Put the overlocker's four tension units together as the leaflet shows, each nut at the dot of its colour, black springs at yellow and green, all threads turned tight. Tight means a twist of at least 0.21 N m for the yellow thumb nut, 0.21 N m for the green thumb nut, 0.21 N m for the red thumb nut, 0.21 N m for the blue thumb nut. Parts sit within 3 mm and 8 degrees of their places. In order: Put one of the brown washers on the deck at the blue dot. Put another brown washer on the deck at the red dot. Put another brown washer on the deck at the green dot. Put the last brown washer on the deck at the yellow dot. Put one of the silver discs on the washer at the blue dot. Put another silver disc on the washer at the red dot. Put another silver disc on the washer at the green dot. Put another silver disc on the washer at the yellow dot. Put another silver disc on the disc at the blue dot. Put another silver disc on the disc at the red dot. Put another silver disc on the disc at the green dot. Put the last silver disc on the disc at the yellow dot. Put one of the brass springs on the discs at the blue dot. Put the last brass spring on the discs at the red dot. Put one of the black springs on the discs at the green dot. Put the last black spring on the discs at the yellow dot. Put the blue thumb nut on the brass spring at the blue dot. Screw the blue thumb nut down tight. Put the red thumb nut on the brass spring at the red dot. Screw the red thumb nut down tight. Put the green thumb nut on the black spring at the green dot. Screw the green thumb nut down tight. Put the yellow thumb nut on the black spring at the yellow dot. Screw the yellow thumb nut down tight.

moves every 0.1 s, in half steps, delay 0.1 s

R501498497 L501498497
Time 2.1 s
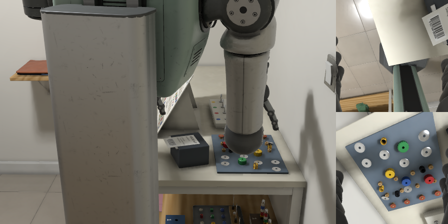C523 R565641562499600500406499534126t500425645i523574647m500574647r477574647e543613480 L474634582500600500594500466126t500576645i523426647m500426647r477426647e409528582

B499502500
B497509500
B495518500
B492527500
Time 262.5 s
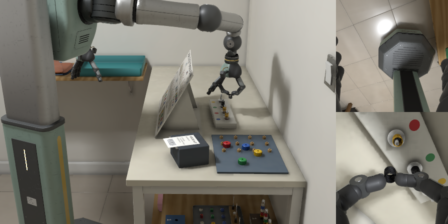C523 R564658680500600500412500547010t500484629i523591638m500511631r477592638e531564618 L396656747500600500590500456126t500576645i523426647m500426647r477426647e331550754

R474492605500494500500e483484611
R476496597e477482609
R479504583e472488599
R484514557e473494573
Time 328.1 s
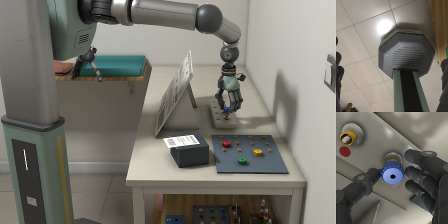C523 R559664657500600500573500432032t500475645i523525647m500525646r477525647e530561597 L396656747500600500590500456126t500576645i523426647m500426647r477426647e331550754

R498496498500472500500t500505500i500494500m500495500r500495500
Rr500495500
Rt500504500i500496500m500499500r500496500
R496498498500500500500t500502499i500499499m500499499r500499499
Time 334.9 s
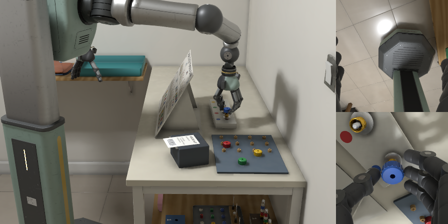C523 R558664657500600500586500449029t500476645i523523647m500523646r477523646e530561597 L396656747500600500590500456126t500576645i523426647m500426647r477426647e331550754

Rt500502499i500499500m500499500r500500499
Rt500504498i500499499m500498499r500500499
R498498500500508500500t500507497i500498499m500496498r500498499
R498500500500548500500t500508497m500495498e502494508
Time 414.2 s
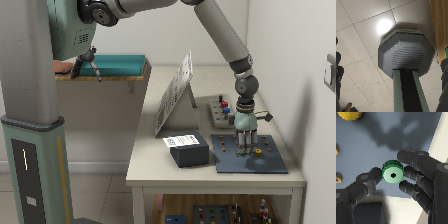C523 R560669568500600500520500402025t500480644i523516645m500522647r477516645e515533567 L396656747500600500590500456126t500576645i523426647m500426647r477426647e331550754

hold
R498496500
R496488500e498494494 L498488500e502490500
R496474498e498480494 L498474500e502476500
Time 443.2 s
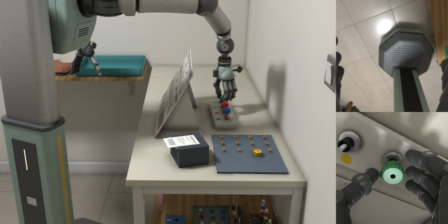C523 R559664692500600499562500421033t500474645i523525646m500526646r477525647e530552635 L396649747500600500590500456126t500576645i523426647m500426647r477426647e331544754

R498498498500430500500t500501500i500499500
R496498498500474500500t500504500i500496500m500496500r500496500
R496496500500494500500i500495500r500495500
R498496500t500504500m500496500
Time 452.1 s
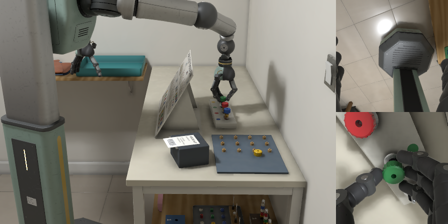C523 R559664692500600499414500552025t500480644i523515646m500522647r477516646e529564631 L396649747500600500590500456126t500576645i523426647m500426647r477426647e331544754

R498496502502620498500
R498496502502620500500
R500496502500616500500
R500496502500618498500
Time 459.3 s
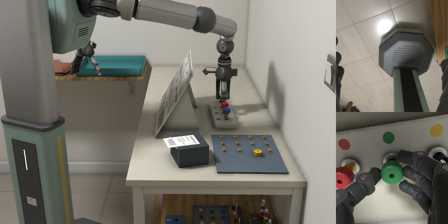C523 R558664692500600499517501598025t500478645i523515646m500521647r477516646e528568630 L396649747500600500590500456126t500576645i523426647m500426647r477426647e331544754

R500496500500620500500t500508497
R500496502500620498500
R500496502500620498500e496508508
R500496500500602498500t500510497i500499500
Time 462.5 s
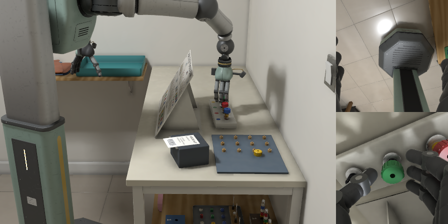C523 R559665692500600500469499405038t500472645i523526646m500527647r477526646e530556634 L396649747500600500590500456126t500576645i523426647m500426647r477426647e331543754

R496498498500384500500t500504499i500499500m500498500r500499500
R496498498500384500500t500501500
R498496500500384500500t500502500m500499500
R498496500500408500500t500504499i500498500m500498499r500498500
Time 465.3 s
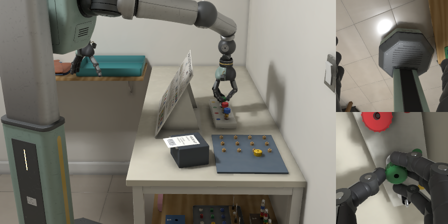C523 R560665692499600499402499521023t500484644i523507643m500525648r477507643e529563632 L396649747500600500590500456126t500576645i523426647m500426647r477426647e331544754

R496496498500600498500
R496496498500598498500i500499500m500475492r500499500
R496494500500590498500
R496494500500580498500e498504504
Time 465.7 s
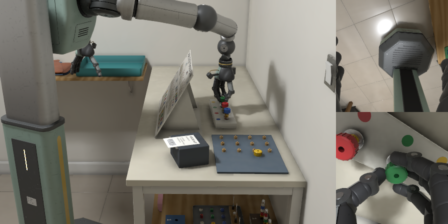C523 R559665691500600500451500587023t500484644i523507643m500525648r477507643e529566629 L396649747500600500590500456126t500576645i523426647m500426647r477426647e331544754

R496496500500576498500
R498494500500570498500
R498494500500566500500
R498496502500562500500
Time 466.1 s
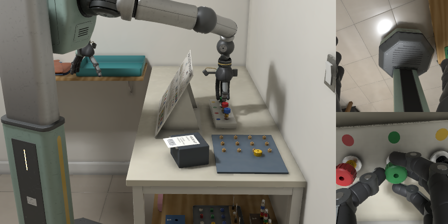C523 R558665691500600500504500600023t500484644i523506643m500525648r477506643e529567629 L396649747500600500590500456126t500576645i523426647m500426647r477426647e331544754

R498496502500560498500
R496494502500558498500
R496494500500554498500
R496496502500550500500
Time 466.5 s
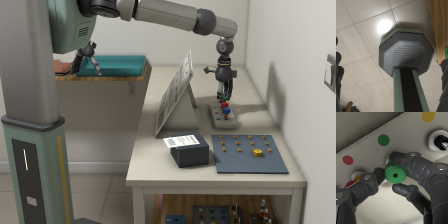C523 R558665691500600500546500589024t500483644i523506643m500525648r477506643e528569628 L396649747500600500590500456126t500576645i523426647m500426647r477426647e331544754

R494494504500544500500t500518492i500499499m500474491
R496496502500540500500
R496496502500530500500t500518493m500476492r500499500
hold
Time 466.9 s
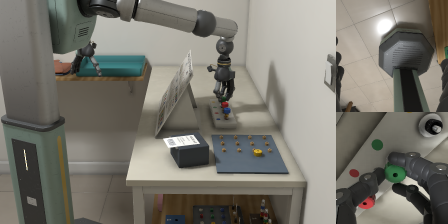C523 R558665691500600500572500569023t500483644i523505642m500524648r477506643e528570628 L396649747500600500590500456126t500576645i523426647m500426647r477426647e331544754

hold
R498496500
hold
Rt500509497m500487497
R500496502t500499500m500499500
R502496504i500501500m500501500r500501500
R502498506
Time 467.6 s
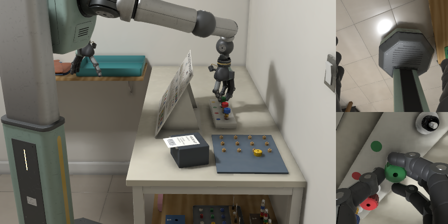C523 R558665691500600500576501565025t500482645i523504642m500525648r477505643e528570629 L396649747500600500590500456126t500576645i523426647m500426647r477426647e331544754

R500498506500498498500t500501499i500502500m500501499r500502500
R500498504t500501499i500503501m500502500r500502500
R500498504t500498499i500508501m500505500r500506501
Rt500494499i500515503m500506499r500515502
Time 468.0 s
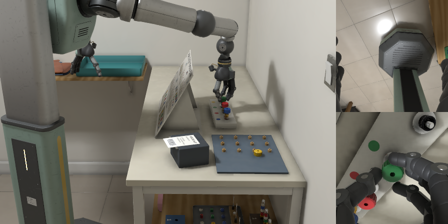C523 R558664692500600499576500565030t500478646i523506642m500526648r477507643e528570630 L396649747500600500590500456126t500576645i523426647m500426647r477426647e331544754

Rt500492499i500518504m500506499r500518503
Rt500492499i500515503m500502499r500515502
Rm500500499
Rt500499500i500505501m500498500
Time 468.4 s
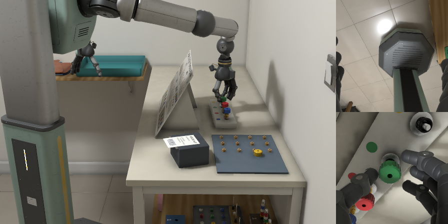C523 R559665693500600500576500565043t500471645i523522646m500531647r477523646e528570630 L396649747500600500590500456126t500576645i523426647m500426647r477426647e331544754

Rm500497500r500502501
R496498494m500497500
Rt500502500
hold
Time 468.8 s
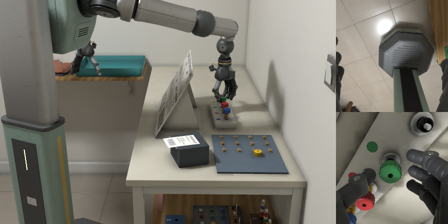C523 R559665692500600500576500565041t500470645i523527647m500529647r477527647e528570630 L396649747500600500590500456126t500576645i523426647m500426647r477426647e331544754

hold
R498488498
R498478498e504484506
R502466492e508474498
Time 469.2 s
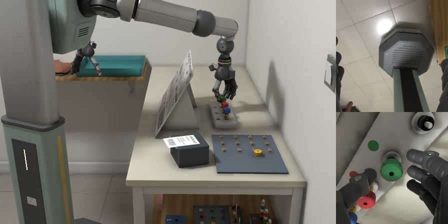C523 R559663692500600499576500565039t500471645i523527647m500528647r477527647e528570629 L396649747500600500590500456126t500576645i523426647m500426647r477426647e331544754

R507458482500494500500e510468490
R524468455500466502500e509464472
R539484430500434500500e510468460
R541494422500418500500
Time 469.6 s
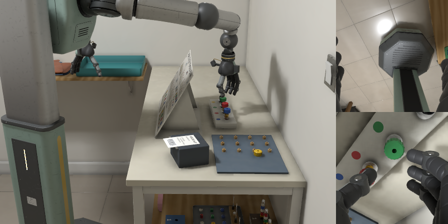C523 R563657685500600499563500578039t500471645i523527647m500528647r477527647e530563625 L396649747500600500590500456126t500576645i523426647m500426647r477426647e331544754

R533500433500414500500
R527502437500412500500
R522500441500412500500
R516500441500412500500
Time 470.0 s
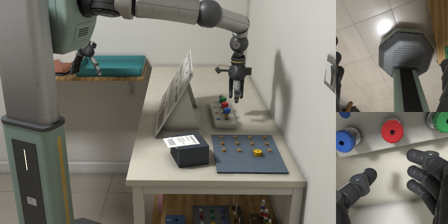C523 R571657671500600500504500600039t500471645i523527647m500528647r477527647e531559615 L396649747500600500590500456126t500576645i523426647m500426647r477426647e331544754

R512500441500412500500
R508500440500410500500
R504500444500412500500
R502502442500410500500
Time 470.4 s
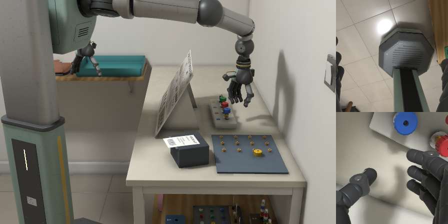C523 R574658658500600500441500581039t500471645i523527647m500528647r477527647e531557606 L396649747500600500590500456126t500576645i523426647m500426647r477426647e331544754

R500502444500412500500
R500502442500412500500
R502500442500410500500
R502500440500412498500
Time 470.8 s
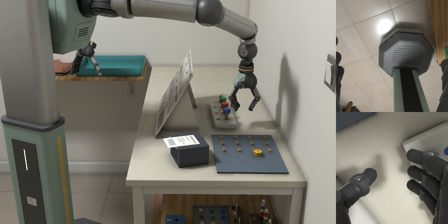C523 R574659646500600500404500528039t500471645i523527647m500528647r477527647e530555597 L396649747500600500590500456126t500576645i523426647m500426647r477426647e331544754

R501500438500412498500
R501502436500412500500
R501502430500410500500
R501502422500412500500
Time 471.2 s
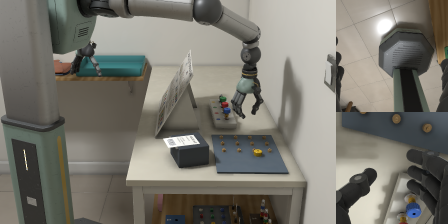C523 R575660632500600500407500462039t500471645i523527647m500528647r477527647e528552588 L396649747500600500590500456126t500576645i523426647m500426647r477426647e331544754

R502502410500416500500
R506504396500440500500
R505504380500466500500
R505504374e478488457
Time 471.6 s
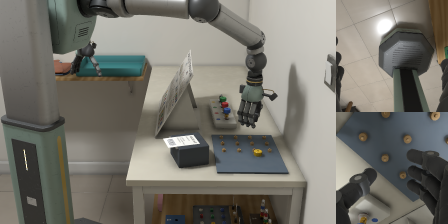C523 R577661611500600500438500421039t500471645i523527647m500528647r477527647e524548579 L396649747500600500590500456126t500576645i523426647m500426647r477426647e331544754

R505508376
R504520400
R503532422
R500534458
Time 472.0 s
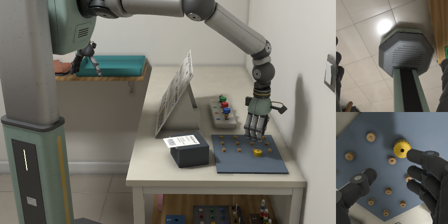C523 R578665587500600500441500419039t500471645i523527647m500528647r477527647e520546571 L396649747500600500590500456126t500576645i523426647m500426647r477426647e331544754

R498528490
R498514500
hold
hold
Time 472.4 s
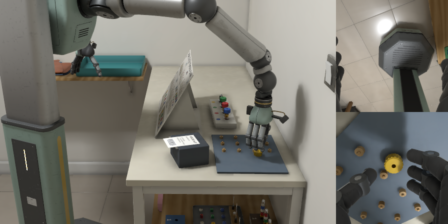C523 R579670584500600500441500419039t500471645i523527647m500528647r477527647e521547573 L396649747500600500590500456126t500576645i523426647m500426647r477426647e331544754

hold
hold
hold
R498498502
R498498504
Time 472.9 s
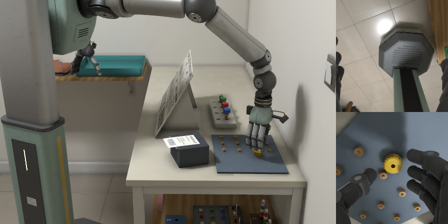C523 R579670584500600500441500420039t500471645i523527647m500528647r477527647e521547573 L396649747500600500590500456126t500576645i523426647m500426647r477426647e331544754

hold
hold
hold
R494510498
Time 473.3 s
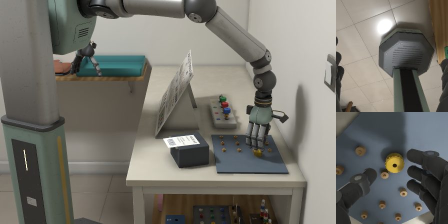C523 R579670584500600500441500420039t500471645i523527647m500528647r477527647e521548573 L396649747500600500590500456126t500576645i523426647m500426647r477426647e331544754

R492524496
R494528496
R496524496
R498516498
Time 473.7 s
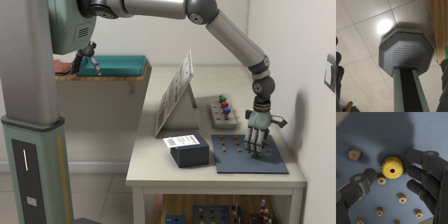C523 R578675584500600500441500419039t500471645i523527647m500528647r477527647e522549575 L396649747500600500590500456126t500576645i523426647m500426647r477426647e331544754

R496510500
R498504500
hold
hold
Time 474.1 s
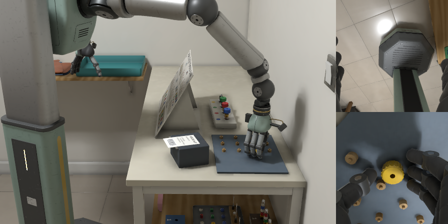C523 R578678584500600500441500419039t500471645i523527647m500528647r477527647e523551577 L396649747500600500590500456126t500576645i523426647m500426647r477426647e331544754

Rt500501500i500498500m500498500r500498500
Rt500505500i500495500m500494500r500494500
Rt500508500
Rt500504500i500495500m500494500r500494500
Rt500504500i500495500m500494500r500495500
Rt500504500i500495500
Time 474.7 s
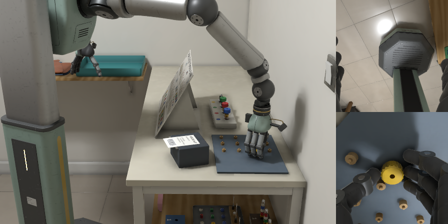C523 R578678584500600500441500419030t500475645i523523647m500523647r477522647e523551577 L396649747500600500590500456126t500576645i523426647m500426647r477426647e331544754

Rt500504499i500499499m500498499r500498499
Rt500509497i500498499m500496498r500497498
Rt500513495i500496498m500493497r500495498
R496490498t500511496
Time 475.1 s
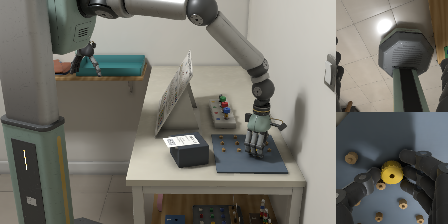C523 R578677584500600500441500419027t500477645i523519646m500522647r477518646e523551577 L396649747500600500590500456126t500576645i523426647m500426647r477426647e331544754

R496482498t500510497i500496499m500489497r500496499
R498476500t500508498m500487497
R498472500m500486496
R498468498i500499500
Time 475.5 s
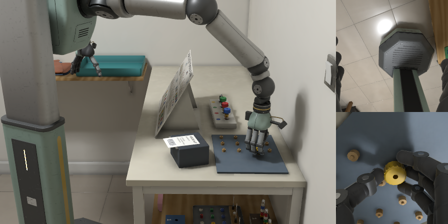C523 R578675584500600500441500419025t500482643i523514645m500524647r477513645e522549575 L396649747500600500590500456126t500576645i523426647m500426647r477426647e331544754

R498466498i500499500r500499500
R496476500
hold
hold
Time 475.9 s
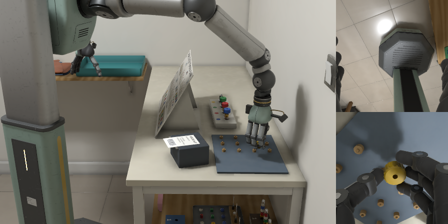C523 R578669584500600500441500420025t500481644i523513645m500524647r477512644e520546572 L396649747500600500590500456126t500576645i523426647m500426647r477426647e331544754

hold
R498492508
R499484518500498500500
R500478538500494500500
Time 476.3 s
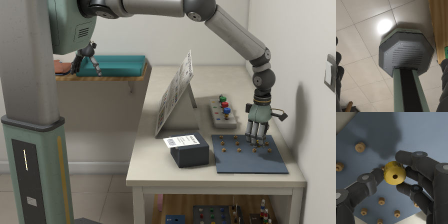C523 R578668585500600500441500419025t500481644i523513645m500524647r477512644e520546572 L396649747500600500590500456126t500576645i523426647m500426647r477426647e331544754

R498476560500490500500
R497480582500484500500
R498486596500476500500
R498490602500470500500
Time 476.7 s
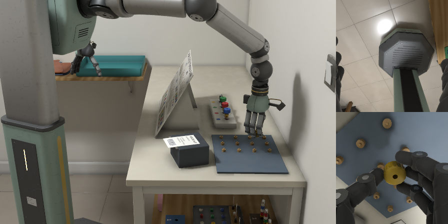C523 R578664600500600500449500414025t500481644i523513645m500524647r477512644e521547574 L396649747500600500590500456126t500576645i523426647m500426647r477426647e331544754

R498490602500466500500
R498490596500466500500
R496492594500464500500
R496492590500464500500e518514553
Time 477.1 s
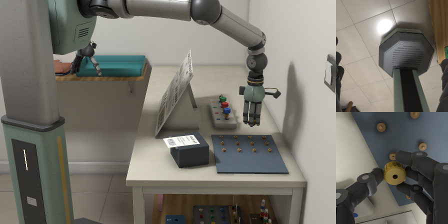C523 R578662622500600500472500404025t500481644i523513645m500524647r477512644e526551583 L396649747500600500590500456126t500576645i523426647m500426647r477426647e331544754

R498492586500464498500i500499500m500485496r500499500e520512559
R500490588502464498500
R493494580500464500500
R493492582500464500500
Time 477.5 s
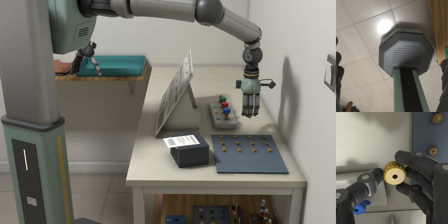C523 R578661641500600500500500400024t500481644i523513645m500523647r477511644e529554594 L396649747500600500590500456126t500576645i523426647m500426647r477426647e331544754

R491492580500464500500
R489492583500464500500
R489492585500464500500
R488492589500464500500
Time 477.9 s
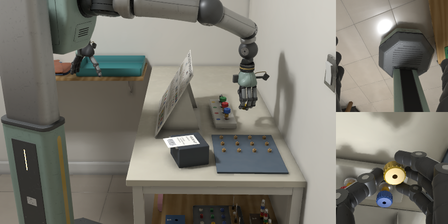C523 R576660659500600500527500404024t500481644i523512645m500523647r477511644e531556607 L396649747500600500590501456126t500576645i523426647m500426647r477426647e331544754

R484492589500464500500
R482490593500464500500
R482490597500466498500
R476492601500468498500e482494601
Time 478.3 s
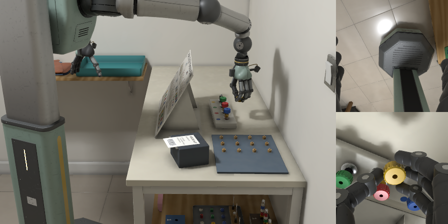C523 R574659679500600500552500414024t500481644i523512645m500523647r477511644e531558624 L396649747500600500590501456126t500576645i523426647m500426647r477426647e331544754

R468492599500472500500e476492601
R458490594500478500500
R448492586500484500500
R447496570
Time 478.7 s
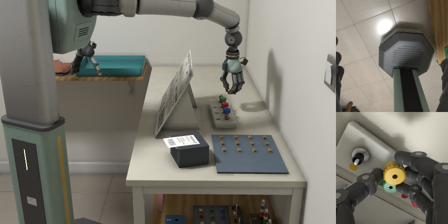C523 R566657701500600499567500426024t500481644i523512645m500523647r477511644e527557643 L396650747500600500590500456126t500576645i523426647m500426647r477426647e331544754

R452502554e480498547
R467512529e483500531
R484514511
R494510500
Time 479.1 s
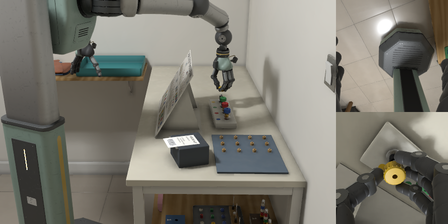C523 R558659711500600499569499427024t500481644i523512645m500523647r477511644e523556652 L396649747500600500590500456126t500576645i523426647m500426647r477426647e331544754

hold
hold
hold
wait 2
R496496496t500507498m500485495
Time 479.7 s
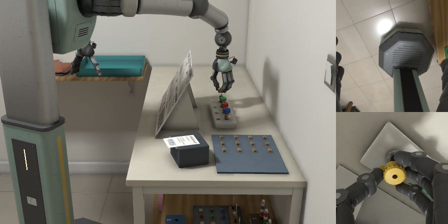C523 R558660711500600499569500427024t500481644i523512645m500523647r477511644e523557653 L396649747500600500590500456126t500576645i523426647m500426647r477426647e331544754

hold
hold
hold
R498504496
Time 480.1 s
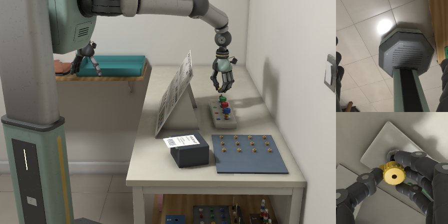C523 R558660711500600499569500427025t500481644i523512645m500523647r477511644e523557652 L396649747500600500590500456126t500576645i523426647m500426647r477426647e331544754

R500508494
R498508496
R496504498i500501500
R496504498
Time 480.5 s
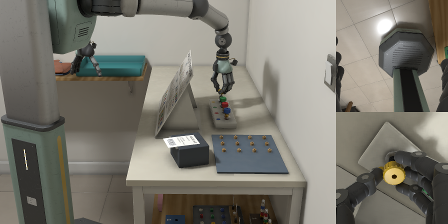C523 R558662711500600499569500427025t500480644i523512645m500523647r477511644e523558653 L396649747500600500590500456126t500576645i523426647m500426647r477426647e331544754

R498504498
R496504498
R496504498
R498502498
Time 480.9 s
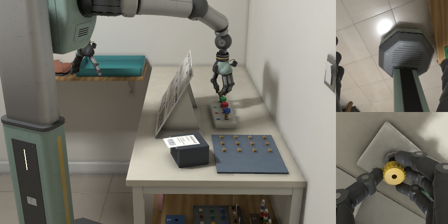C523 R558663710500600499569500427025t500480644i523513645m500523647r477511644e523559653 L396649747500600500590500456126t500576645i523426647m500426647r477426647e331544754

hold
hold
R496498500502512500500
R498498500502532500500m500487496r500501500
